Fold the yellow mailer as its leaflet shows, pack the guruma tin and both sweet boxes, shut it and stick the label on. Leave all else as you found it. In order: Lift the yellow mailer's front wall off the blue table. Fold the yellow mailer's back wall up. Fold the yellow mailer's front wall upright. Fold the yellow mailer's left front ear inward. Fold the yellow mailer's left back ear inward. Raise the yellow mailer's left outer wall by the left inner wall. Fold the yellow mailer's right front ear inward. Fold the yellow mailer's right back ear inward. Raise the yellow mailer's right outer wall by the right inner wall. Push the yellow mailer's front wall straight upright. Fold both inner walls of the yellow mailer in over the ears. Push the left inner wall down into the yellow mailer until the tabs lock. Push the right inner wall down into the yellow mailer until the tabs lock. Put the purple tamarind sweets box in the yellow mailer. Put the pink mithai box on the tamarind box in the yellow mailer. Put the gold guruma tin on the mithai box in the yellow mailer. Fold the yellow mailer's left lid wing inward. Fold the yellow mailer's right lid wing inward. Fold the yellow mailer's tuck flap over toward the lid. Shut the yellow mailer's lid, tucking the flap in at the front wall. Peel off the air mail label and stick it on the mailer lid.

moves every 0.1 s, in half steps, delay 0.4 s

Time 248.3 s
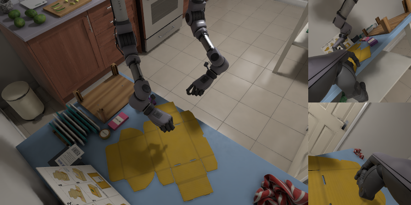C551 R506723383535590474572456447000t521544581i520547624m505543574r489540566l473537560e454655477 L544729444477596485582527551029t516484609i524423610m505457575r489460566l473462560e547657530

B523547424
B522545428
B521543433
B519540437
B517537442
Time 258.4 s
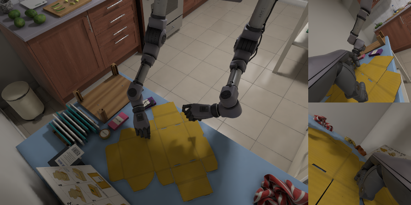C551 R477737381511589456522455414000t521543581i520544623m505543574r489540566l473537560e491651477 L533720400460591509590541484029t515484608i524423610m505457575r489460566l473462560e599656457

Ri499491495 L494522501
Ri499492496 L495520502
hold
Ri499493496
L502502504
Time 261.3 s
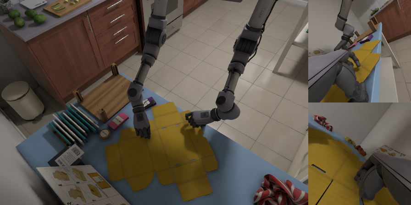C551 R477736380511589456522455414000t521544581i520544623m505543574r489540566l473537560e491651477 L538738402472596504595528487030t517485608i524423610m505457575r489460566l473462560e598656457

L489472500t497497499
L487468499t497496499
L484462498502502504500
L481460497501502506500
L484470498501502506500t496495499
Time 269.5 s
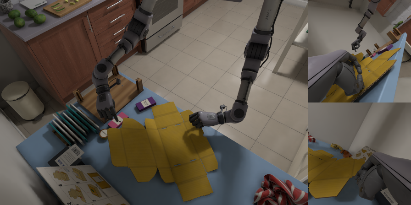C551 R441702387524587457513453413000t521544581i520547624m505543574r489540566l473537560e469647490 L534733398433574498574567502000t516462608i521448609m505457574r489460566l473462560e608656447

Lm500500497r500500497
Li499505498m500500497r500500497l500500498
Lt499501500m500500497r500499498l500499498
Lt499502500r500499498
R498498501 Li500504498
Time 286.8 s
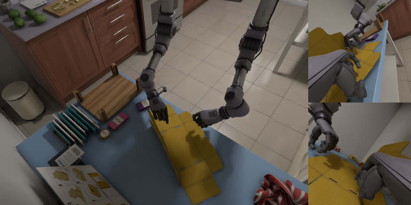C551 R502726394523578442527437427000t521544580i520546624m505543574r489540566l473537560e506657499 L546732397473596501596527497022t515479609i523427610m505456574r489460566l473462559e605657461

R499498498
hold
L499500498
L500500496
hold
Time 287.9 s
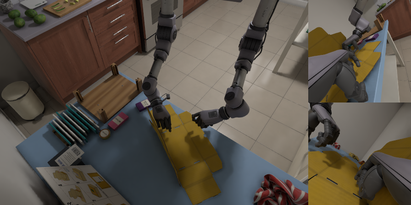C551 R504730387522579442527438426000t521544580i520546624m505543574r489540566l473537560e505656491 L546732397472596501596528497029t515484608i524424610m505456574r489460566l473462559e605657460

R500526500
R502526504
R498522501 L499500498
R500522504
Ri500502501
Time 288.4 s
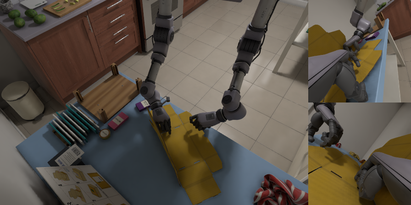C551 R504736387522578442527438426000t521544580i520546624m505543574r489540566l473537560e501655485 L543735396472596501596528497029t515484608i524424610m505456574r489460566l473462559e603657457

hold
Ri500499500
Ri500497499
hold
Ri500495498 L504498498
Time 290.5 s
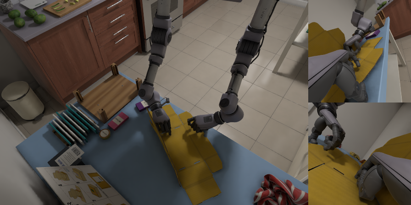C551 R504737387523578441527437427000t521544580i521549625m505543574r489540566l473537560e498654481 L540738394472596501596528497029t515484608i524424610m505456574r489460566l473462559e601656454

L492488497t498498500
L490486498501500502500t498497499
L489482496502500504500t497497499
L489476496500502509500t497496499
L487468495498502516500
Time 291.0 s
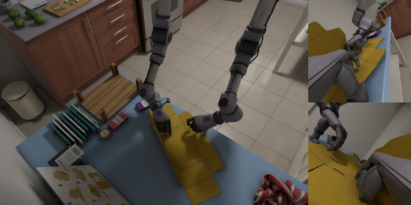C551 R504737387522578441527437427000t521544580i520548625m505543574r489540566l473537560e499654482 L539737393473596500596527498031t517486609i524424610m505456574r489460566l473462559e600656454

R510520513i500498499 L483464492500502520500t496495499
L481462491502502523500
L477462488501502526500
Ri500499499 L473464488501502526500t496495499
L472468486501502526500t496495499
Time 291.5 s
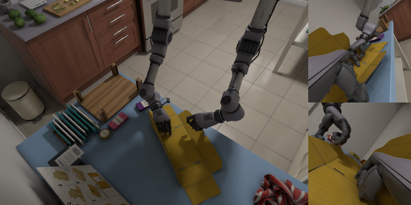C551 R504737387522578441527437427000t521544580i520548625m505543574r489540566l473537560e499654482 L538731392466594501594534497031t517486609i524424610m505456574r489460566l473462559e601657455

L471472484501502526500
L469476483501500522500t498496499
Ri500499499 L464482483501500513500
L460490485501502506500
L460498483t500497500
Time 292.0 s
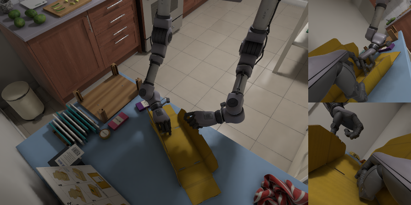C551 R504737387522578441527437427000t521544580i521549625m505543574r489540566l473537560e499654482 L530721390446584502584554496029t514484608i524424610m505456574r489460566l473462559e604657451

L460506483t501498500
L463514486t501500501
L464516488t501501501
Ri500500499 L469520490t501501501
L474522492t501501501
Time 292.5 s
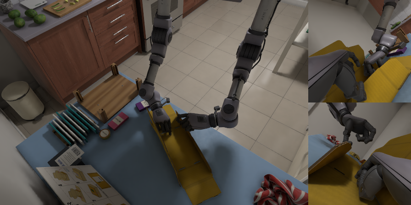C551 R504737387522578441527437427000t521544580i521549625m505543574r489540566l473537560e499654482 L520718385439579503579562496026t513481607i524424610m505456574r489460566l473462559e598655443

L480520494
L485518496t501501501
L488516499
L492514501
L493510505t498502502
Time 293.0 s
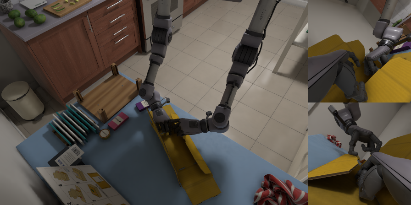C551 R504737387522578441527437427000t521544580i521549625m505543574r489540566l473537560e499654482 L511723381439579503579561496028t515483608i524424610m505456574r489460566l473462559e590651432

Lt497502502
hold
Ri500501500 Lt496503502
hold
Lt495504502
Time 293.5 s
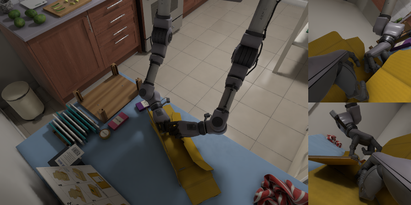C551 R504737387522578441527437427000t521544580i521549625m505543574r489540566l473537560e499654482 L509725380440580503580560497027t518482607i524424610m505456574r489460566l473462559e587647426

hold
Lt494504503
Lt494505503
hold
hold
Lt493505502
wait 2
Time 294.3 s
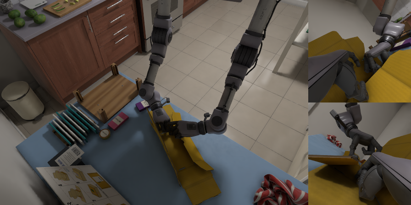C551 R504737387522578441527437427000t521544580i521550625m505543574r489540566l473537560e499654482 L509725380440580503580560497027t517483608i524424610m505456574r489460566l473462559e587648427

Lt493506502
hold
hold
Ri500499499
hold
Lt492506502
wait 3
Lt492507502
hold
Lt492507501
Lt491507501
hold
hold
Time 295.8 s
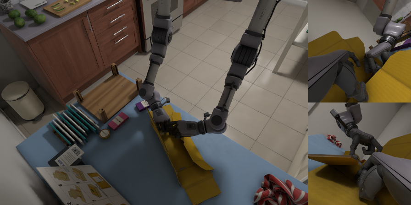C551 R504737387522578441527437427000t521544580i521550625m505543574r489540566l473537560e499654482 L509725380440580503580560498028t516484609i524424610m505456574r489460566l473462559e587648428

hold
hold
hold
Ri500498499 Lt491507500
hold
hold
Lt491507500
hold
hold
hold
hold
Lt491507499
hold
hold
L499508503
hold
hold
hold
hold
Lt491508498
hold
hold
Lt491507498
hold
hold
Ri500498499
hold
hold
hold
Lt491507497
hold
hold
Lt492506497
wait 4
Lt492506498
hold
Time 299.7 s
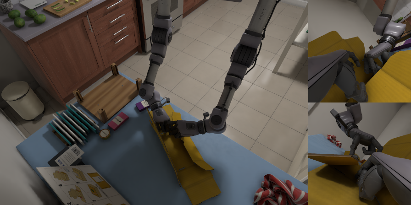C551 R504737387522578441527437427000t521544580i521550625m505543574r489540566l473537560e499654482 L509725380440580503580560498029t515485608i524424610m505456574r489460566l473462559e587648428

hold
Ri500497499
hold
hold
hold
hold
hold
Lt492506499
hold
hold
hold
hold
hold
Ri500496498
hold
hold
Ri500497499
hold
hold
Lt492507499
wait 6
Ri500496498 L510498507
L522488510
L532480514t495505498
Ri500497499 L540476515500504504500
L542480521
R511516510i500498499 L544484520t501503499
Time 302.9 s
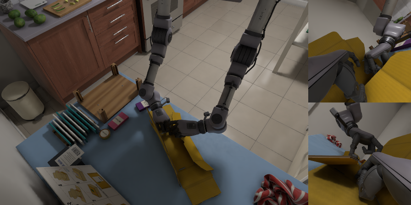C551 R504737387522578441527437427000t521544580i521550625m505543574r489540566l473537560e499654482 L510724380440580502580560497033t510488609i524424610m505456574r489460566l473462559e588649430

R511496510 L546490519t502503499
R511472510 L543494518t504502499
R507452506 L536498517t505500499
R501440502501498502500t500501500i500501500 L529496511t505495499
R519444524502476504500 L529486511t504494499
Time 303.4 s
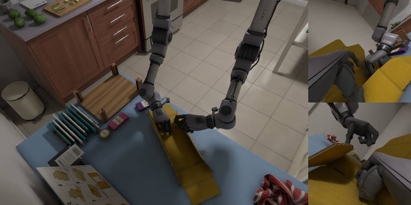C551 R504737387522578442527438427000t521544580i521549625m505543574r489540566l473537560e499654483 L519718384439579503579561496035t508490609i524424610m505456574r489460566l473462559e596654441

R541452552504452505500 L536480517t502495499i500502500
R549456566507442506500 L551494532500498496500t501493500i500505500
R551456565510440507500 L567510547501498493500t500491500i499509500
R553456564510438507500 L575516556500498491500t500490500i499510500
R547458558509442505500 L572516554499498492500t500490500i499511500
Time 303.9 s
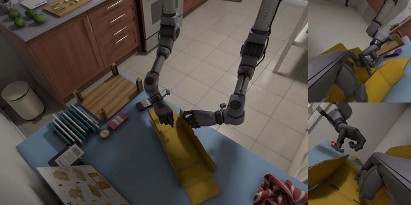C551 R509724392527580447538440430000t521543580i520545624m505543574r489540566l473537560e509657496 L529715388438579503579562496030t515485609i524424610m505456574r489460566l473462559e604656448

R527474536505464502500 L572518554499498492500t500493500i499510500
L574518555500498491500t500495500i499505500
L575518556500498491500t500496500i500504500
L574516555500498491500t500494500
L572516553500498491500t500500498i499506497m500500499
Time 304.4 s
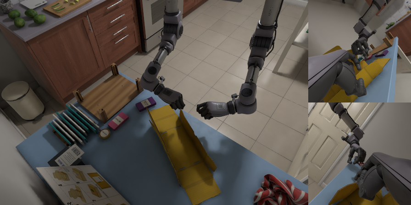C551 R522712410544586472573448455000t521543580i520545623m505543574r489540566l473537560e514657499 L547717402444583502583556497010t515472609i522438610m505456574r489460566l473462559e619656463

L568516551499498492500t500502499i500501499m500500501
L540510531500498496500t500499500m500500501
R500500500 L514504511t500498500i500501500m500500501
Lt501491497i499508496m500500497r500500498l500500498
Lt500498501i500499501m500500499r500500501l500500501
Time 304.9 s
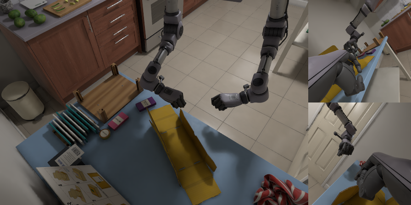C551 R522712411545586474574448457000t521543580i520545623m505543574r489540566l473537560e514657499 L568722417452588501588548499001t515466608i522445609m505456574r489460566l473462559e637651476

Lt500499501r500500501l500500501
Ll500500501
R502502499 L497502499m500500501
L496504502
L498502501
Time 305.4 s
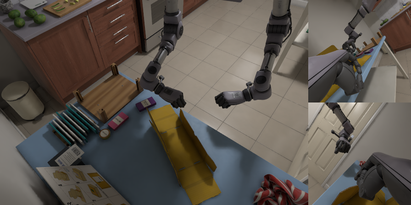C551 R522712411545586474574448457000t521543580i520545623m505543574r489540566l473537560e514657499 L572722420453588500588547500000t516462608i521447608m505457573r489460566l473463559e642648479

hold
hold
B501502498
B504508490
R502500499 B508517478
B513527465
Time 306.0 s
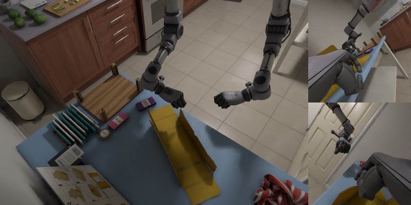C551 R523712411545586474574448457000t521543580i520545623m505543574r489540566l473537560e515657499 L571723420453588500588547500000t516463608i522444610m505457574r489460566l473462560e641648479

B518535454
L501500497 B523543445
B526549437
B528552432
B531556426
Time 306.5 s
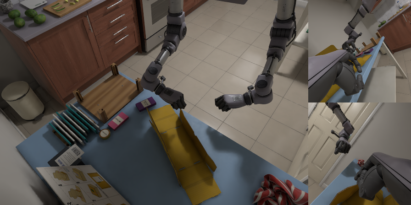C551 R523712408543586471571448452000t521543580i520545623m505543574r489540566l473537560e520657496 L572723414453588503588547494000t516463608i522444610m505457574r489460566l473462560e645648468

B532557424
B531557425
B530554428
B529552431
B525546439
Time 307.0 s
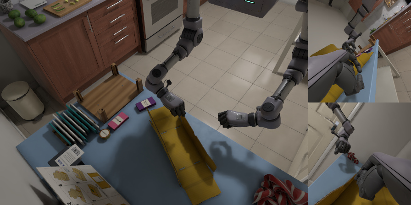C551 R521712395535585462557448436000t521543580i520545623m505543574r489540566l473537560e540657481 L570723388455588515584547473000t516463608i522444610m505457574r489460566l473462560e654649424

B521541447
B517533457
B513525467
B508516479
B503507491
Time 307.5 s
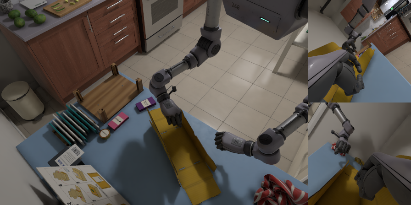C551 R515712381523585453538448423000t521543580i520545623m505543574r489540566l473537560e557657459 L561723361461588526574547451000t516463608i522444610m505457574r489460566l473462560e652649373

hold
hold
hold
hold
R509530487 L513514478
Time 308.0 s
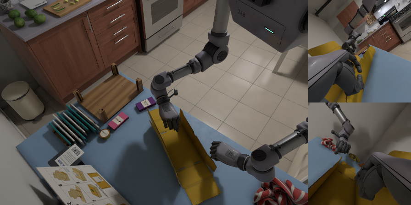C551 R512712376518585451529448420000t521543580i520545623m505543574r489540566l473537560e562657449 L555723352464588530568547444000t516463608i522444610m505457574r489460566l473462560e647649353

R517558475 L524528456
R521568466 L530532444
R516562472502500501500 L527530451
R510538485 L514520471
R503512495 L504506491
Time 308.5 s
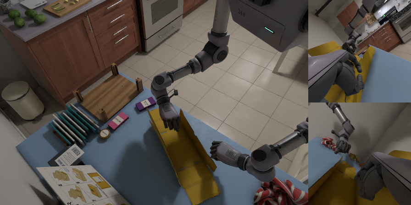C551 R513715376518586452529448420000t521543580i520545623m505543574r489540566l473537560e562656448 L556724351464588531568547444000t516463608i522444610m505457574r489460566l473462560e647648352

hold
hold
R498524499 L498512499
R496546500 L496526500t501497499i500504498m500500499r500500499l500500499
R495540502 L493528501t500499500i500502500m500500499r500500499l500500499
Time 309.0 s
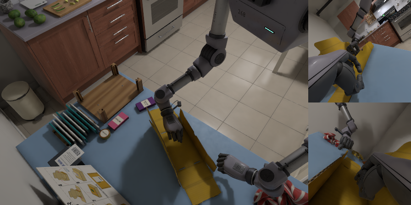C551 R517727369518586452529448420000t521543580i520545623m505543574r489540566l473537560e558656442 L562730341464588530568547444000t516463608i522444610m505457574r489460566l473462560e646648342

R497526501 L496526500t500496500i500504500m500500501r500500501l500500501
R502520501 L500516500i500504501m500500501r500500501l500500501
R500518500 Lt500496500
R500518500 Lt501496498i500505497m500500499r500500499l500500499
R502522501i500502501 Lt501493496i500507495m500500497r500500497l500500497
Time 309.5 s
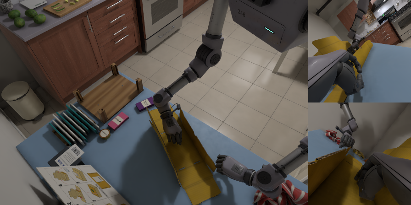C551 R516734370518586452529449419000t521543580i520545623m505543574r489540566l473537560e552655441 L561734341464588531568547444000t516461608i521446609m505456574r489460565l473462559e642649343

R502524501i500502501 Lt500498499i500503498
Ri500502501 Lt500498499m500500497r500500497l500500497
R504522496 L502500496m500500497r500500497l500500498
Lm500500497l500499498
Ri500498499 L498498495m500500497r500499498
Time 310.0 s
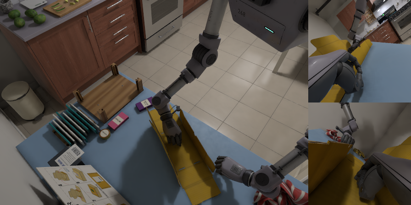C551 R516737370519585451529448420000t521544580i520546624m505543574r489540566l473537560e548654440 L561736341464588530568547444000t516459608i521449609m505456573r489460565l473462559e640650343

L477498488
Ri500497499 L455496482i500502499
L443496480498502499500
L444496483498504499500
Ri500497499 L442494487499508497500t501498499m500500501
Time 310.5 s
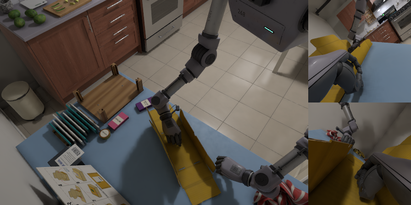C551 R515737370519585451529447420000t521544580i521549625m505543574r489540566l473537560e547654441 L560737341464588531568547444000t515459608i521449609m505456568r489460561l473462555e640650343

Ri500497499 L442494496501512494500
L440494508501516494500
Ri500497499 L440494521504518493500t500499499m500499501
L439498541504520491500t500497499
Ri500501500 L443498556503522490500r500500501
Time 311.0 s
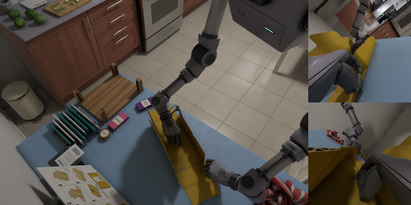C551 R515737370519585451529447420000t521544580i520548625m505543574r489540566l473537560e547654440 L546736337466589531566546441000t515459608i521449610m505457567r488459560l473462555e627654341

L463500560501524489500i500499499m500500501l500500501
Ri500501500 L491502554502524487500
Ri500498499 L505502552503522490500m500501500l500500501
Ri500499500 L513502554502522492500m500500499l500500499
Ri500500501 L520502541502520492500l500500499
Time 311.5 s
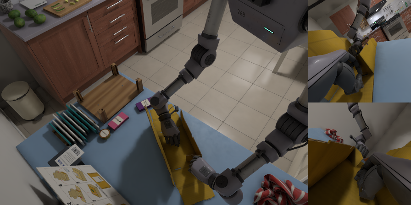C551 R513737369518585451529448420000t521544580i520546624m505543574r489540566l473537560e547654440 L531735344477589540557546432000t514460608i521450609m505456568r488459560l473462555e607656342

Ri500498499 L520502532504516493500
Ri500501500 L523502525503512495500
L529500519501508498500r500500499
L524502514501504498500
Ri500502501 Lt501498499
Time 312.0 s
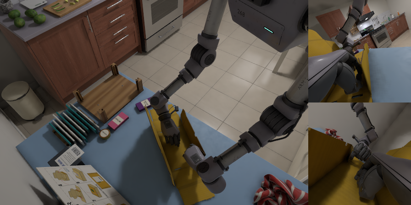C551 R513737369518585451529448420000t521544580i520546624m505543574r489540566l473537560e546654440 L532735358493589545545543422000t514459608i521449609m505456568r488459561l473462555e598656350

hold
Ri500502501 L508502502
Ri500502501 Li500501500
Li500500499
Ri500502501 Lt501499499i500500499
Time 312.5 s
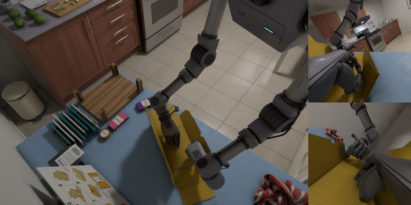C551 R513737369518585451529448420000t521544580i520545624m505543574r489540566l473537560e547654440 L535735362498589546541543419000t514459608i521450608m505456568r488459560l473462555e598656352

Li500501500
Lt500499499i500501500
Ri500502501
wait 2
Ri500503501 L479498480497496501500
L451494460495490502500
L440488450494482504500
L453488452493476505500
L462488450491470504500
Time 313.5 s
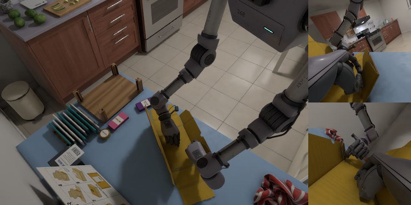C551 R513737369518585451529448420000t521544580i520547624m505543574r489540566l473537560e546654440 L535735362498589546541543420000t514459607i521449608m505456568r488459560l473462555e599656352

Ri500503501 L473490446491466504500
L485494445493466505500t501498500
L496498442495466506500
L506500434495464506500
Ri500504501 L512502428495464506500
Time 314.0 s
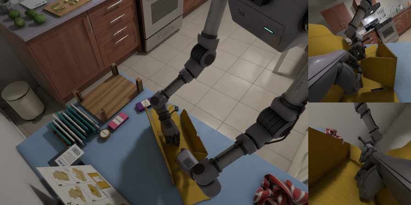C551 R513737369518585451529448420000t521544580i520547624m505543574r489540566l473537560e546654440 L520732348485591538556539427000t514459607i521449609m505456568r488459560l473462555e595655347

L514504427496466504500
L511506425496468504500
Ri500504501 L500508424496474504500
L483508427496482503500
L460508437497488501500
